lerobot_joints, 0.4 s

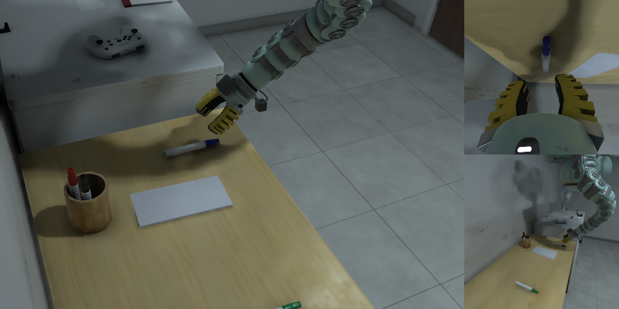R joints 136 -13 23 19 131 -13 51, 124 -68 828, -5 -74 -68, 99 7 -15, 43. Torso joints 767. Camera 998 -461 1553, -67 35 -66, 42 90 5
{"j1.pos": 136.2, "j2.pos": -13.1, "j3.pos": 22.9, "j4.pos": 19.3, "j5.pos": 131.2, "j6.pos": -13.0, "j7.pos": 51.2, "grip.pos": 49, "t1.pos": 766.6}

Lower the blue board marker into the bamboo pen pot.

{"j1.pos": 131.2, "j2.pos": -13.5, "j3.pos": 21.7, "j4.pos": 16.3, "j5.pos": 144.0, "j6.pos": -14.9, "j7.pos": 48.3, "grip.pos": 47, "t1.pos": 767.2}
